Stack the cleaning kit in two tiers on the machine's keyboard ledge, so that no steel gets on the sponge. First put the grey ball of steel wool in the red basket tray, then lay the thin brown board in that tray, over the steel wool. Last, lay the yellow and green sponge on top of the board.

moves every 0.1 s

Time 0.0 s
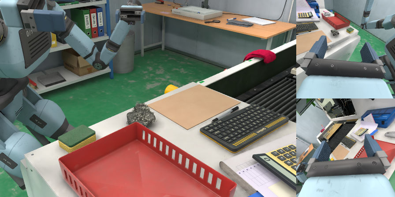C528 R463525396600507502499535406094e393618390 L484565552493507400400499507094e437642632

hold
hold
R502501503501499501500
R506502506
R509502510502498502500
R512503514504496503500e508497501
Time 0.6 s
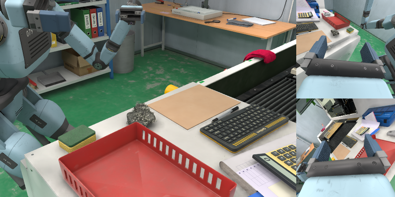C528 R466525399600509504500537407094e393618390 L484565552493507400400499507094e437642632

R515505518504495504500e511496502
R518506522505495505500e512495501
R520507526506495506500e513493501
R522508530506494507500e514492501
R523510534506494509500e516491501
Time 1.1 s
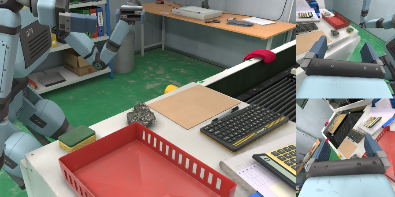C528 R476529412597518515505547412094e400615390 L484565552493507400400499507094e437642632

R523512538506494510500e517489501
R523513541506494511500e517488501
R522515543506494512500e518487502
R521517545506495513500e519486502
R520520547505496514500e519485502
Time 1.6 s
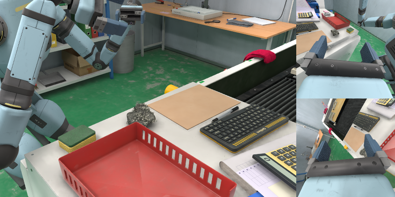C528 R489537434589536528502558418094e410608391 L484565552493507400400499507094e437642632

R518522548504496515500e519483502
R515525547504497516500e519481503
R513528546503499517500e518480502
R511530544501501517500e518479502
R508532540500503517500e517478502
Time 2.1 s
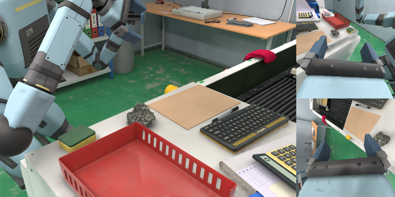C528 R498551459574559533486561422094e420597392 L484565552493507400400499507094e437642632

R505534537499504517500e516477502
R503535533498506517500e515476502
R501537527496507517500e514476502
R499538521495509516500e512475501
R498538516494510514500e511476502
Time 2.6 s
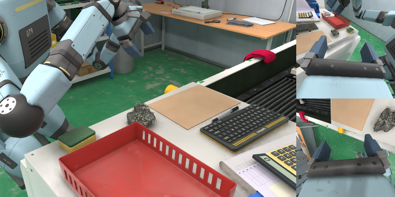C528 R499571476554581521458548423094e429584393 L484566552493507400400499507094e437642632

R497536510493511513500e510476502
R496535505493512512500e508476501
R496534499492513510500e506476500
R495533495492513509500e505479501
R495530492492513508500e505479502
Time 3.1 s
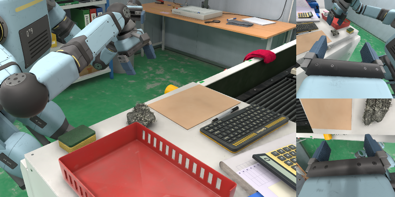C528 R497591478538592497433526431094e433572394 L484565552493507400400499507094e437642632

R494527488491513507500e503479500
R494525486491513506500e503482501
R495522485492513504500e503482502
R495519484492512503500e502483501
R495516483493510503500e501486500
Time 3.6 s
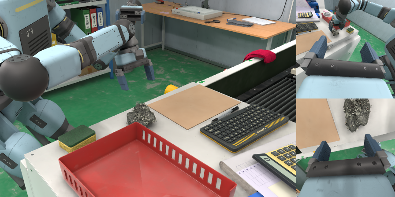C528 R494604470525593475416508447094e434562394 L484566552493507400400499507094e437642632

R495513484493509502500e500488501
R496511486494508501500e500489500
R497509488495507501500e500490500
R497506490496505501500e499491499
R497505493497504501500e500496500
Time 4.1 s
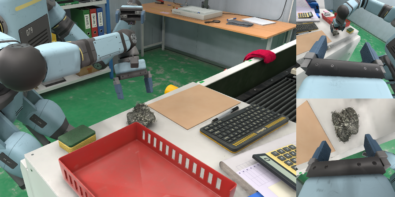C528 R492610463518591462409501459094e434556394 L484565552493507400400499507094e437642632

R499503496e500499500
R500501498e499498499
hold
hold
hold
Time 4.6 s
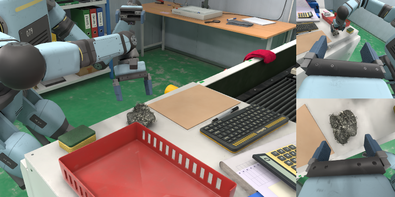C528 R492610462517590460408500461094e434555394 L484565552493507400400499507094e437642632

R502505497500501500500
R503512493
R505520489
R506525487
R505525488
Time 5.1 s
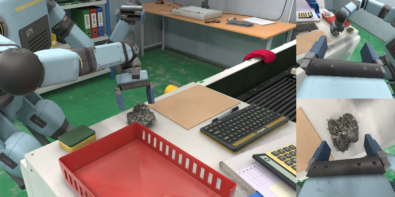C528 R494618457516590460408500462094e432559393 L484565552493507400400499507094e437642632

R504522490
R503517492
R503513494
R502508497
hold
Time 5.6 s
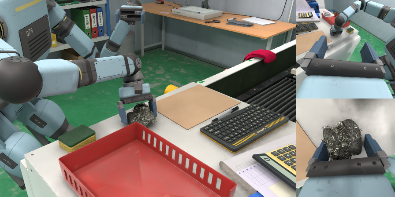C528 R495627453516590460408500462094e431563392 L484565552493507400400499507094e437642632

hold
R499499500500500500461
hold
R500500500
hold
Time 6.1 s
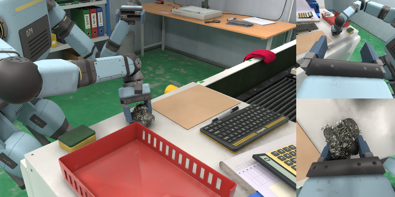C528 R495627453516590460408500462057e431563392 L484565552493507400400499507094e437642632

hold
hold
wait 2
R500492500500498500500e500493500 L505503495501498501500
R501482500500494500500 L511506488503495502500
R501469499500489500500 L518510481506492503500
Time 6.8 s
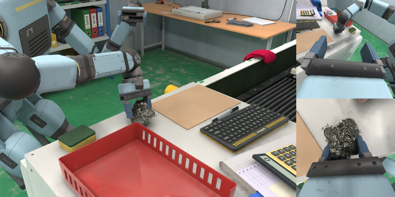C528 R495622453519590461410500456056e431560392 L487567548498510401400496501094e438641632

R501461496500486500500 L523514474508489504500
R500461489500484500500 L527516470509487505500
R500465482500482500500 L530518468509486506500e513492484
R499472474500482500500 L531519467509486506500e513492480
R499480466500482500500 L531518467510486505500e514490479
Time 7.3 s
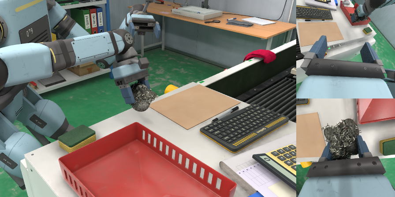C528 R495603444530590469429500429056e419553383 L503577531520528406404488476094e444637625

R498488459500482500500 L531518467510485505500
R498494453500482500500e453502477 L531518467510485506500
R498498449500482500500e454503481 L531519467510485506500
R497500448500482500500e455506484 L530519468510485506500
R497501448500482500500e456509486 L530519468510485506500
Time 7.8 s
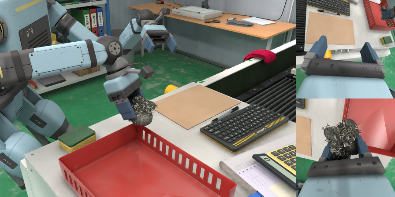C528 R494601417539590482457500410056e394555372 L520587513540548422415486449094e452630611

R497501448500482499500e460507490 L530518468510486505500
R497502449499482499500 L530519468510486505500
R497504452499482500497 L529519469510485506500e515474472
R497511457500482500500 L528520470510485506500e522464482
R498520465500482500500 L527522472510486506500e525455488
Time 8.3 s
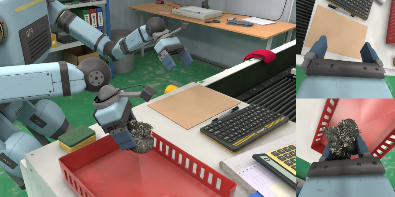C528 R492604391543590496490501400055e376559369 L535598496552565445434490426094e460616596

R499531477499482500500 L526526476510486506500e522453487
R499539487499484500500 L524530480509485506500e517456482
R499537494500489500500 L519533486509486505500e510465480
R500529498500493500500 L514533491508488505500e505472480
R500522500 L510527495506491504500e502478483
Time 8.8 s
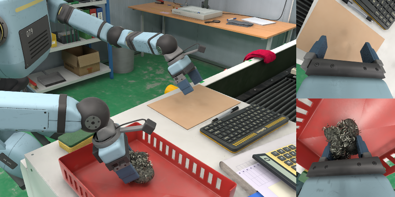C528 R491622386543590505513500401055e374561368 L546615487555578470455498411094e468594586

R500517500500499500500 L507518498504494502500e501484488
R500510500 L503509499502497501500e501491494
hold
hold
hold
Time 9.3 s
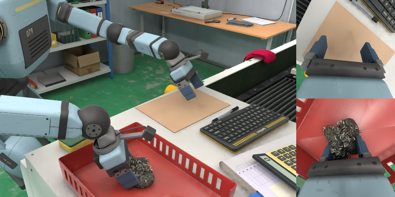C528 R491626386543590506513500401055e375561369 L547618487555579474458500409094e468590583

hold
hold
L494500494500501500500e501496499
L488500487500502500500e502491497
L480500479500504500500
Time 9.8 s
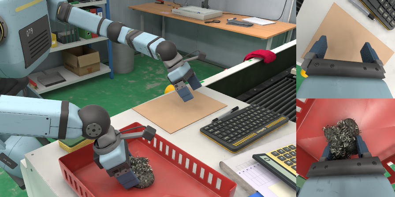C528 R491626386543590506513500401055e375561369 L544618483555579473456500410094e468588582

L474500473500505500500
L470500470500505500500
L472500471500505500500
L478500477500505500500
L485500484e498496492
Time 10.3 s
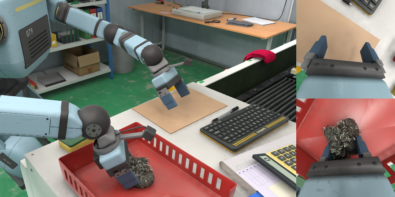C528 R491626386543590506513500401055e375561369 L529618469552579468448500414094e466589576

L492500492500502500500e501494496
Le501497500
L500500501500500501500
hold
R500501500500500500539 L500501499
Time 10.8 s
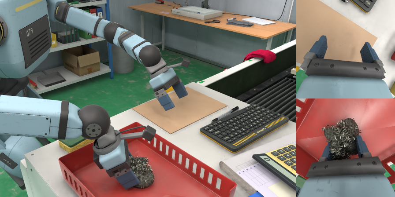C528 R491626386543590506513500401055e375561369 L528618468551580468447500415094e466587575

L501506499
R500500500 L501512500
L500515501
L500515501
L500514500
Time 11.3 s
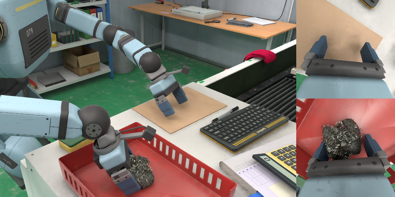C528 R491626386543590506513500401094e375561369 L528625468551580468448500415094e465590574

R499499500 L499511499
R497493499 L494506499500503500500
R494484499 L487503498500506500500
R490473499 L480503496500510500500
R488464499 L474503494500513500500
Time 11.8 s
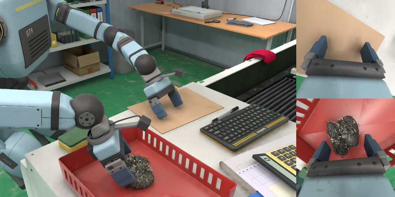C528 R488617386543590505513500401094e371561368 L522626466548579462439500421094e465592577

R488456498501500497500 L470503493500514501500
R490451498501500493500 L468503493500515501500
R495449499501500489500 L467503493500516500500
R500449500502500486500 L468503493500516500500
R503451500503499486500 L468503493501516501500
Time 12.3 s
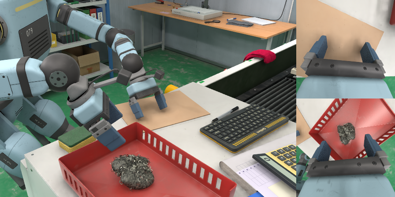C528 R485589385559580507513500401094e359561368 L505626463536579450419500441094e466596583

R503456500502499487500 L468503493501515501500
R502467499502500489500 L469503494500515500500
R502478500501500492460 L470503495500514500500
R502489500501500496460 L476503496501512500500
R501498500501500499460 L483503496501509500500
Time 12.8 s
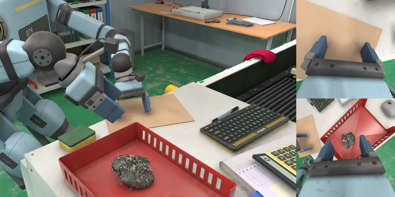C528 R485576386570571510514500401060e355561368 L490626461523579444407500462094e466598586

R500501499500500500461 L491503497
hold
hold
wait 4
L499495499
L499485500
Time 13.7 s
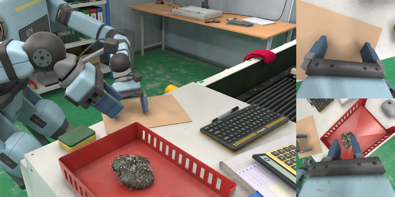C528 R485576385570571509514500401032e355561368 L489626460522579443407500464094e466597585

L501471504
L502462511
L504460522499500500500
L506464532
L508468539
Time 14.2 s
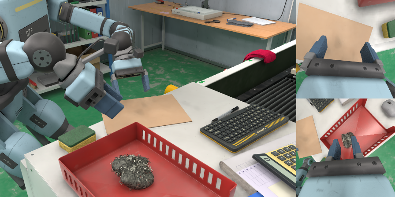C528 R485576385570571510514500401032e355561368 L490607469522579443407500464094e471589594

L509471542499501500500
L509473544e506496539
L509474544499500500500
L509473543
L509472544
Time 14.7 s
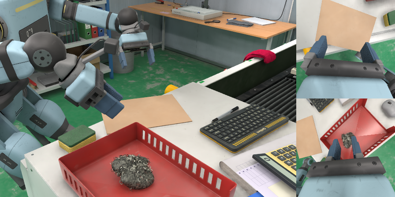C528 R485576385570571510514500401032e355561368 L495592493522578441406500465094e475586615

L509473544499500499500
L509474544
L508475541
L507477536499500500500
L506483527
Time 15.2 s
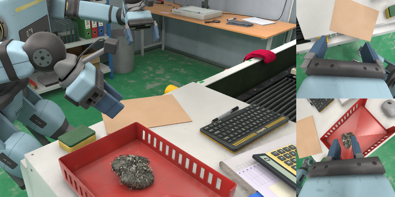C528 R485576385570571510514500401032e355561368 L500577515523577440406500465094e474580634

L504489518
L502495509
hold
hold
hold
hold
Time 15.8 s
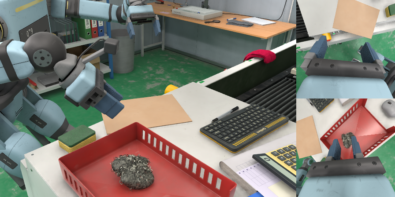C528 R485576385570571510514500401032e355561368 L501574521523576440407500465094e473579638

R500499500 L500499500
R500495500e500497500 L500495500e500495500
R500488500e500490500 L500488500e500488500
R500481500e501484500 L500481500e500482499
R500476500e501480500 L499475500e501478499
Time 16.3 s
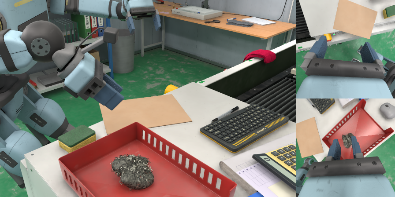C528 R485569385570571510514500401032e356557368 L501568521523576440407500465094e474575638

R500477500e500481500 L500478500e501479499
R500484500e500484500 L500483500e500483500
R500485500e500484500 L500485500e500484500
R500483500e500483500 L500484500e500483500
R500484500e500483500 L500484500e500483500
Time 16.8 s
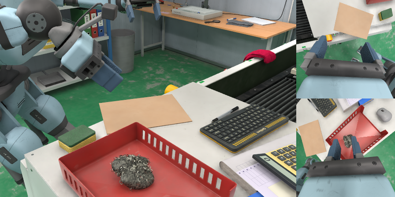C528 R485559385570571510514500401032e356548368 L501558520523577440407500465094e474564638

R500485500e500483500 L500485500e500484500
R500490500e499484500 L500490500e499488501
R500497500
hold
hold
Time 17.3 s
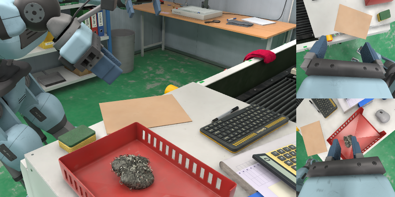C528 R485556385570571509514500401032e355542368 L501554521523577440407500465094e473560638

hold
hold
R500500501
R502502503499498499500
R505505509498495498500
R508508516497491497500
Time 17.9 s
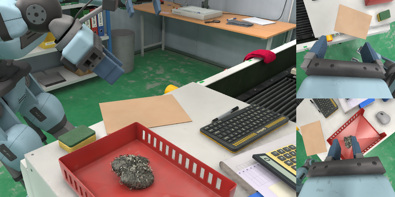C528 R486557387571570511517498401032e356542368 L501554520523576440407500464094e474559638

R510512523496488495500
R511516529495485494500
R512519535494482492500
R512522541493480490500
R510524546493478488500
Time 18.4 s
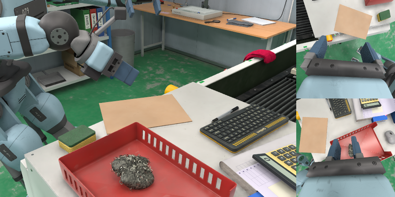C528 R493566404574562526545484412032e362541368 L501554520523577440407500465094e474559638

R508526550493478486500
R505528553493478484500
R500529554493479482500e518500500
R496529555493481480500e519500500
R492529554493483479500e520503501
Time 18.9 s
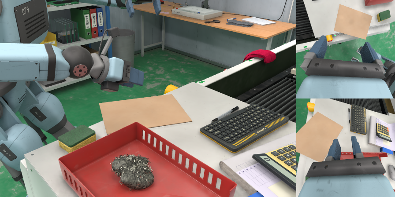C528 R495582433576544549565455439032e371541368 L501554520523577440407500465094e473559638

R488529551494486479500e521506501
R484528547494489478500e521506502
R480526544493493478500e522508504
R478524538492497479500
R476523533491500481500
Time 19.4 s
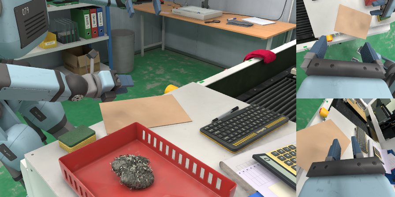C528 R486597458579520558549424458032e383545370 L501554521523577440407500465094e473559638

R475523527491503482500
R474522521490505484500
R473520517488507487500
R473519513487508489500
R474519509487509492500
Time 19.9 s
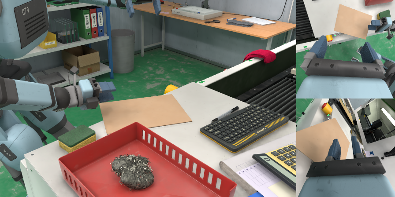C528 R471609470588508546522406473032e392553372 L501554521523577440407500465094e473559638

R475517505487509494500e511512505
R476515503486509496500e511510505
R478513502487508497500e510510505
R481512501489507498500
R484509500490506499500
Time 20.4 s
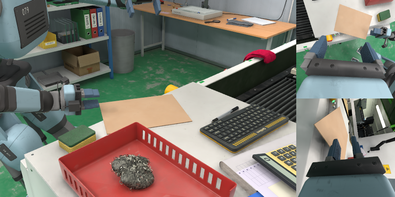C528 R459617472595510529512401494032e397559375 L501554521523576440407500465094e473559638

R488507499492504500500
R491505499494503500500
R495503500
hold
R500500500
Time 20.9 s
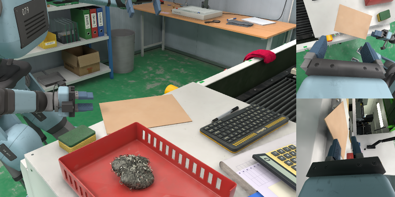C528 R454619471596512524512401503032e398561376 L501554521523576440407500465094e473559638

hold
hold
R502505499500501498500
R504512498501501496500
R507519497502502494500e504518505
R510521496502502493500
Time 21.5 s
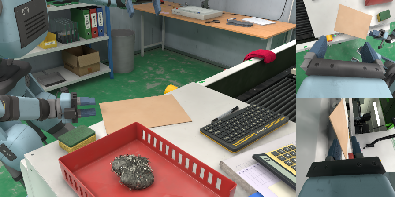C528 R457625470598505521505400501032e399566377 L501554521523576440407500465094e473559638

R512517498501502494500
R515510501500501496500
R518505503
R518503504
R516501504
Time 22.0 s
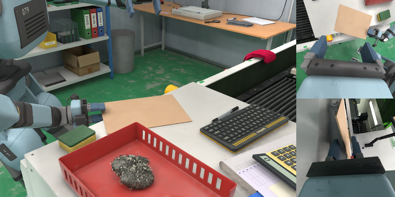C528 R466629471598500521500400500032e405571381 L501554521523576440407500465094e473559638

R513501503
R508501501
hold
hold
R500499500501500500468
hold
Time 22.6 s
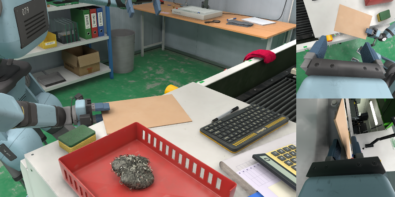C528 R468629472598500520500400500032e407572382 L501554521523576440407500465094e473559638

R500500501500500500500
hold
hold
hold
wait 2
R500491499
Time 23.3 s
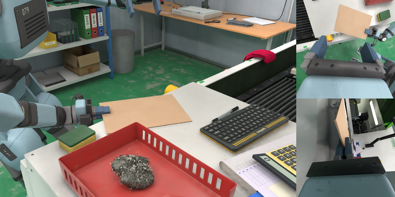C528 R468629472598500520500400500003e407572382 L501554520523577440407500465094e473559638

R500481498500501500500
R501470496500505500500e495487494
R502461493500510500500e496486494
R504459488501514501500e496486494
R505462482501517501500
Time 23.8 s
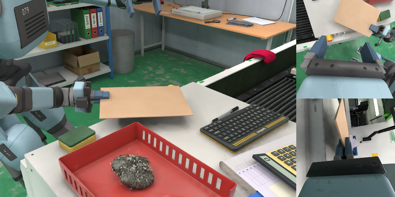C528 R470611467600504503504400499003e404565379 L501554521523576440407500465094e473559638

R506470475501518501500
R508478468501518501500
R510485463500517501500
R511490460500517501500
R512494457500518502500
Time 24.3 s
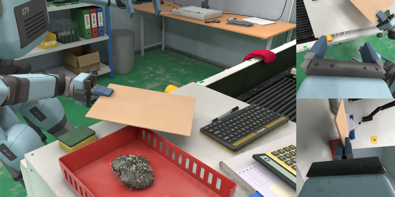C528 R475602448595508469507400496003e399560376 L501554520523576440407500465094e473559638

R512496455501518502500e492489495
R512497454501518502500
R511498454500518502500
R511498454500518502500
R511498456500517501500
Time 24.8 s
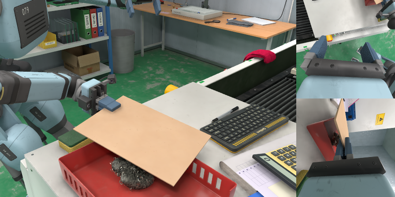C528 R481600422578514439510401491003e395555374 L501554520523576440407500465094e473559638

R510497458500516501500
R509497462500515502500
R507498472500512501500
R505498481499508500500
R502499491
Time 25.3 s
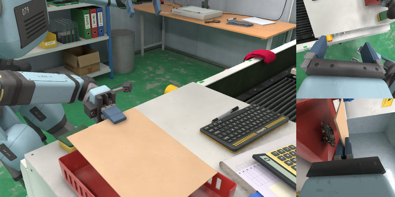C528 R484600406562516423510401488003e394554373 L501554520523577440407500465094e473559638

hold
hold
R500500500
hold
R501503500500500501500
R501510500502500503500 L500500500
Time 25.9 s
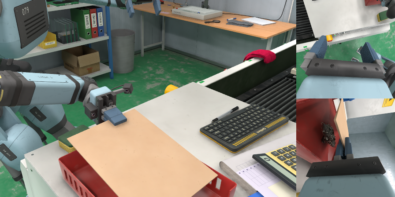C528 R485601406562517423512402487003e394554373 L501554520523577440407500465094e473559638

R501515499503500503500
R501516498504500503500
R501516499504500504500
R500514500503500503500e504499501
R500509500502500502515
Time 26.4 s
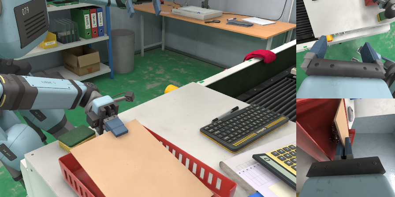C528 R485609405561527425518404479003e395555374 L501554520523577440407500465094e473559638

R500503500
hold
hold
R500500500500500500500
hold
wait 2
